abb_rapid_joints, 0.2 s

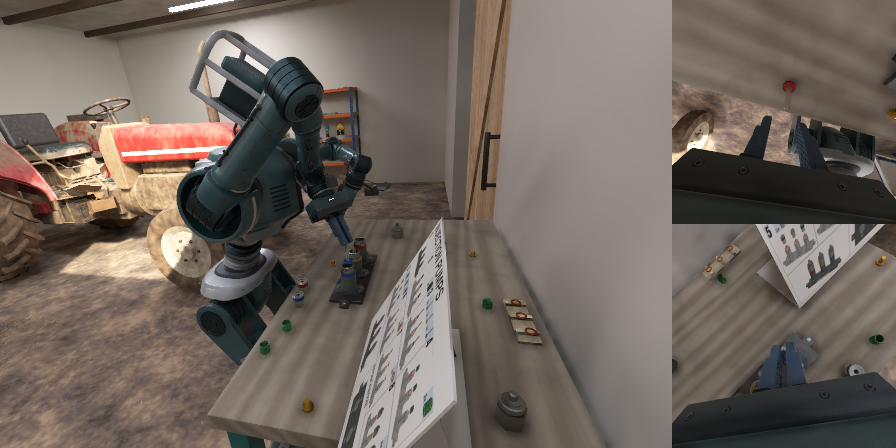R joints 135 5 -112 136 -82 81 -25, 303 -82 160, 47 -33 -82, -57 -82 0, 8. L joints 91 82 -96 141 -71 97 -115, 197 276 93, -42 -4 -91, 8 -100 1, 35. Torso joints 376. Base. Camera 499 -822 495, -26 90 -35, 96 25 -9
T_ROB_R: MoveAbsJ [135.3,5.4,-111.6,136.0,-81.7,80.5,-25.2], vmax, fine, tool0;
T_ROB_R: g_MoveTo 7.7;
T_ROB_L: MoveAbsJ [91.4,81.6,-96.5,141.1,-71.4,96.9,-115.0], vmax, fine, tool0;
T_ROB_L: g_MoveTo 35.0;
Set_torso [376.1];
Set_base [0.0,0.0,0.0];

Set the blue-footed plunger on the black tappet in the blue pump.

T_ROB_R: MoveAbsJ [134.8,4.9,-112.2,136.3,-82.5,80.2,-24.3], vmax, fine, tool0;
T_ROB_R: g_MoveTo 5.1;
